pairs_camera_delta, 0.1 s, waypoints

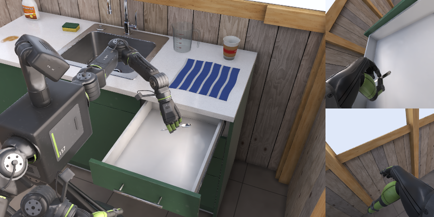R -87 298 795, 76 20 62, 45 51 -73, 96, tips 15 -12 123, 21 106 124, 4 106 125, -13 107 122, -28 104 102. L 35 93 1417, 20 70 69, -26 -64 72, 0, tips 18 -36 106, 19 -53 108, 7 -44 67, -10 -42 59, -21 -40 54. Camera 1832, 1 -78 -63

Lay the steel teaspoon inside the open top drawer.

R: position x=+0 y=-1 z=+0 rotation rx=+0.0 ry=-0.4 rz=-0.1 | L: position x=+11 y=+60 z=+7 rotation rx=-2.1 ry=+4.9 rz=+4.0 thumb thumb_x=+0 thumb_y=-4 thumb_z=-2 index index_x=+1 index_y=+3 index_z=-2 middle middle_x=+0 middle_y=+0 middle_z=+0 ring ring_x=+0 ring_y=+1 ring_z=+0 little little_x=+0 little_y=+0 little_z=+0
